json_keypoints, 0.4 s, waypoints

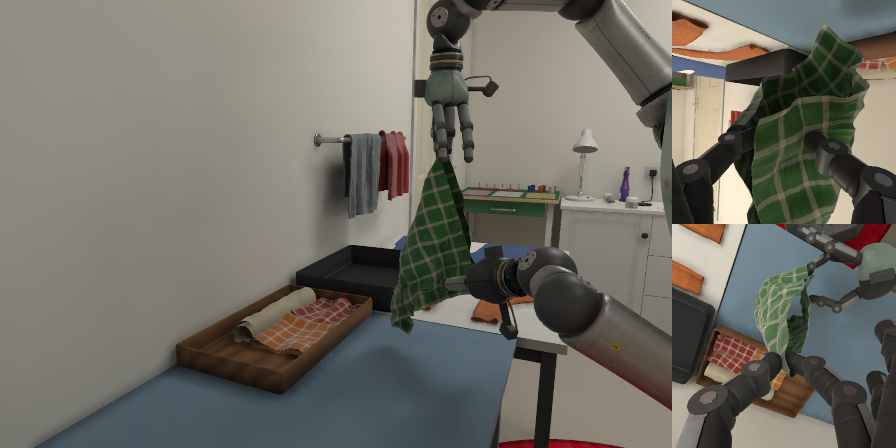R 497 -21 413, 1 0 -100, -51 86 -1, 0, tips 0 -10 146, 23 78 145, 0 7 148, -23 78 145. L 443 18 174, 63 -70 -35, 74 67 0, 31, tips 0 26 145, 23 -101 131, 0 -23 147, -23 -97 134. Camera 283 869 448, 43 -88 -19, -90 -44 0
{"right": {"points": [496.4, -20.2, 533.0, 502.1, -29.2, 413.1, 492.0, -11.9, 413.0], "thumb": [0.0, -10.2, 146.0], "index": [23.0, 77.8, 145.2], "middle": [0.0, 6.9, 148.3], "ring": [-23.0, 77.6, 145.4]}, "left": {"points": [367.8, 101.4, 216.1, 462.1, 35.1, 174.1, 424.1, 0.8, 174.1], "thumb": [0.0, 25.5, 145.0], "index": [23.0, -100.6, 131.0], "middle": [0.0, -23.4, 146.6], "ring": [-23.0, -97.5, 133.6]}}

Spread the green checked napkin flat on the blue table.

{"right": {"points": [496.2, -20.0, 533.1, 501.9, -29.1, 413.2, 491.8, -11.9, 413.1], "thumb": [0.0, 4.5, 139.3], "index": [23.0, 78.1, 144.9], "middle": [0.0, -15.0, 137.4], "ring": [-23.0, 77.6, 145.5]}, "left": {"points": [365.3, 101.1, 215.9, 453.9, 29.7, 173.9, 427.2, 5.6, 173.9], "thumb": [0.0, 17.3, 144.9], "index": [23.0, -103.1, 128.6], "middle": [0.0, -15.1, 146.7], "ring": [-23.0, -101.7, 129.4]}}
